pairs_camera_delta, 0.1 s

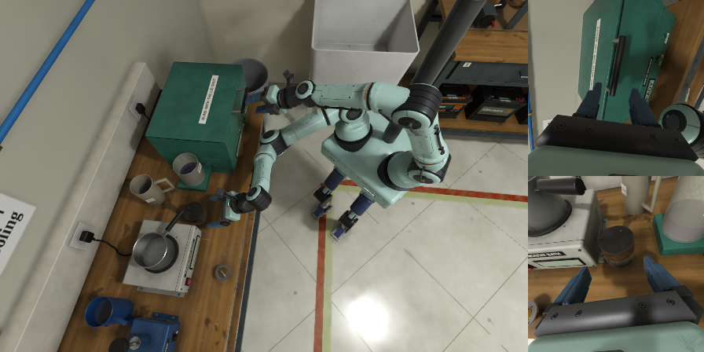R -189 133 971, -77 27 57, 1 -90 44, 94. L -35 -257 949, -77 -2 64, 57 41 71, 50. Camera 993, -6 -43 -90

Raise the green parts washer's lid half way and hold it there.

R: position x=+0 y=+0 z=+0 | L: position x=-39 y=-3 z=+32 rotation rx=-0.3 ry=+0.5 rz=+0.0
